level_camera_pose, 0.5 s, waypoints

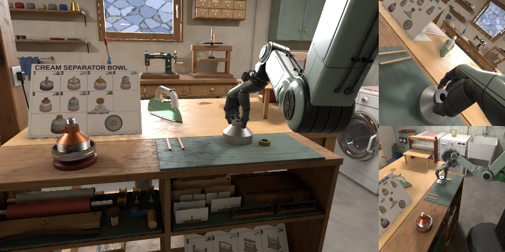R 179 253 883, 1 100 -1, -48 1 88, 40, tips 18 29 151, 31 86 150, 3 90 150, -16 98 146. Camera 1199, 0 30 95, 100 -2 0
R545563471501600499452501588040t500500500i500500500m500500500r500500500

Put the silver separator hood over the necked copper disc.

R545557471501600500452500587026t499521496i499492499m501489497
